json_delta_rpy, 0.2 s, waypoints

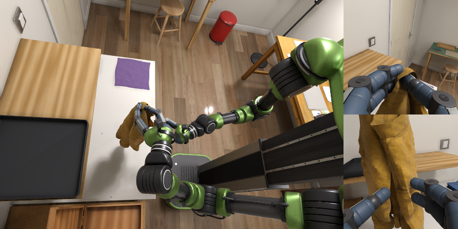R 510 -103 1218, 99 -13 -8, -13 -99 0, 27, tips 0 -23 145, 12 21 147, -12 22 147. L 595 -88 1445, 46 -86 -24, -88 -47 1, 0, tips 0 5 146, 12 -5 148, -12 -6 147. Base. Camera 649 195 2041, -23 -40 -89, -97 -1 25

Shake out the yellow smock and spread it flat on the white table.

{"right": {"position": {"x": 14.7, "y": -1.3, "z": 2.3}, "rotation": {"roll": 0.0, "pitch": -0.3, "yaw": -2.4}, "thumb": {"thumb_x": 0.0, "thumb_y": 0.5, "thumb_z": -1.2}, "index": {"index_x": 0.0, "index_y": 0.3, "index_z": 0.1}, "middle": {"middle_x": 0.0, "middle_y": -0.2, "middle_z": -0.4}}, "left": {"position": {"x": -0.4, "y": -0.6, "z": -0.4}, "rotation": {"roll": 0.4, "pitch": 0.1, "yaw": 0.4}, "thumb": {"thumb_x": 0.0, "thumb_y": -32.6, "thumb_z": -22.2}, "index": {"index_x": 0.0, "index_y": 24.6, "index_z": -14.2}, "middle": {"middle_x": 0.0, "middle_y": 25.7, "middle_z": -14.1}}}
